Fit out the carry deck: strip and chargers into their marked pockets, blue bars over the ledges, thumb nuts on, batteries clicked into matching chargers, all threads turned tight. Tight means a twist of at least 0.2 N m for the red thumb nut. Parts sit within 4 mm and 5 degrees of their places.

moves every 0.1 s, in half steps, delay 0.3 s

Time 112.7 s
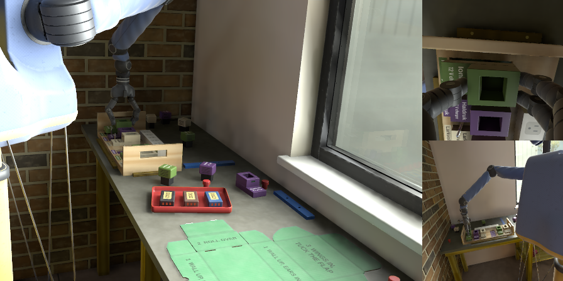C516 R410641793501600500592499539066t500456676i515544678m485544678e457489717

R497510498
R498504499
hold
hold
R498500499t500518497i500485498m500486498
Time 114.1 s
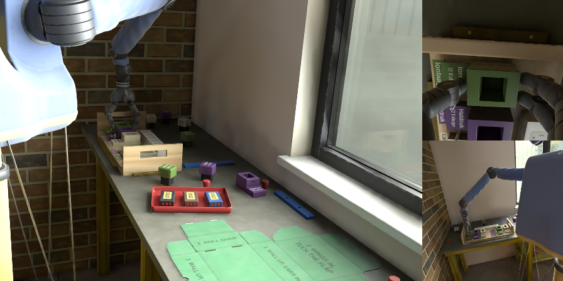C516 R410645793501600500592499539075t500451676i515548678m485548678e456493718

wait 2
R498476499t500499500i500502500m500502500
R500454496
R515440479501506498500
R533440461500512500500
R555456444500516500500
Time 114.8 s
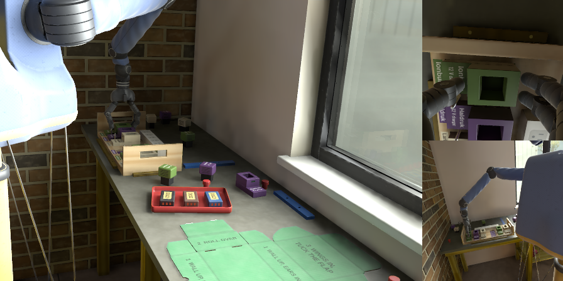C516 R410643793501600500592499539082t500447676i515551678m485551678e456491718

R567478431500520500500
R572494424499524502500
R573498425497524501500
R571500426498522499500
R568500427498522499500e569494448
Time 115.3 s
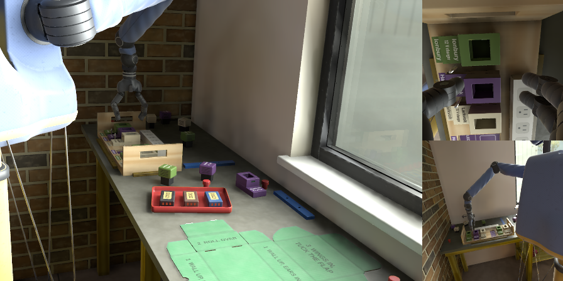C516 R421631782502600501596498527084t500446676i515553678m485553678e471480708

R569500425498522499500
R571500426500522500500
R571502426500522500500
R572500427497522501500
R571500426497522501500e561500434
